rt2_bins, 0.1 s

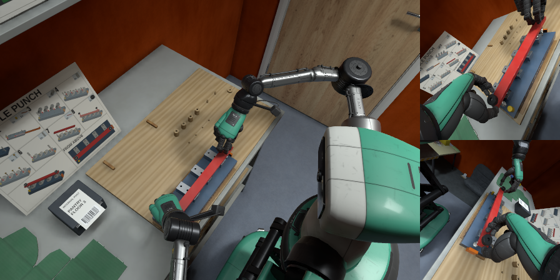R 423 -141 966, 0 0 -100, 4 100 0, 34, tips 15 22 125, 24 72 126, 6 71 125, -10 40 66, -21 39 60. L 425 166 966, 0 0 -100, -86 51 0, 34, tips 15 -22 124, 23 -71 126, 6 -71 126, -10 -40 66, -21 -39 59. Base. Camera 228 394 1813, 25 -50 -83, -83 -55 8

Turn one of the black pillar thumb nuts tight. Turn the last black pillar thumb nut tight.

0 128 128 128 128 128 168 164 128 128 128 128 128 128 128 128 128 128 128 128 128 128 128 128 128 128 128 128 168 164 128 128 128 128 128 128 128 128 128 128 128 128 128 128 128 128 128 128
